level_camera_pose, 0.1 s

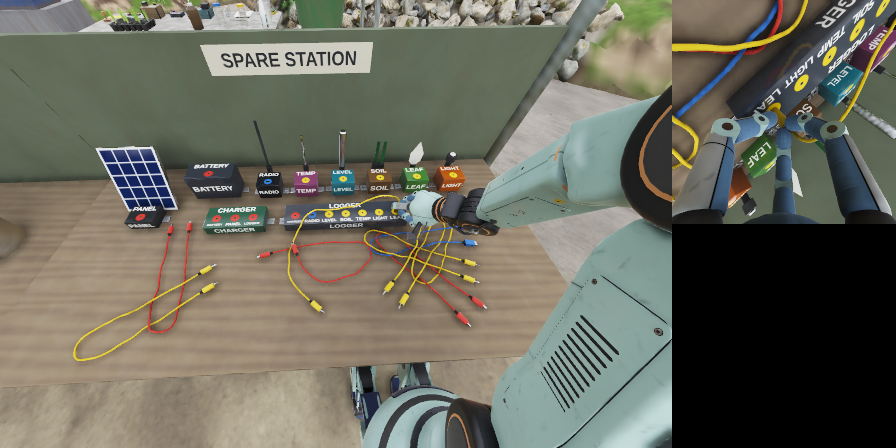R 191 515 432, -38 68 63, -36 -73 58, 9, tips 0 -18 147, 8 5 144, -9 5 144. Base. Head -3 54. Camera 581, 0 81 58, 100 0 0
R548629358462568563464427558009t500500500i500500500m500500500 B500500500 E500500

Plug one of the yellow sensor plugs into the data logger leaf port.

R548628358462569562464427558000i488497494m512495493 E500499
